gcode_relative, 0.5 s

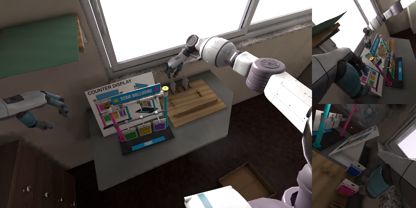R 941 32 149, 5 14 -99, -12 98 14, 3, tips 22 41 153, 24 75 155, 9 54 92. L 523 590 417, 14 -15 -98, -67 71 -20, 36, tips 22 -30 153, 34 -86 155, 9 -86 154. Base. Camera 132 279 865, 63 -9 -77, -21 -98 -5

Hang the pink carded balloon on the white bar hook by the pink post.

T1 G91 G1 X2.0 Y1.2 Z-28.0 A-0.3 B-0.3 C0.0 S2.5
T2 G91 G1 X0.0 Y0.0 Z0.0 A0.0 B0.0 C0.0 S36.6
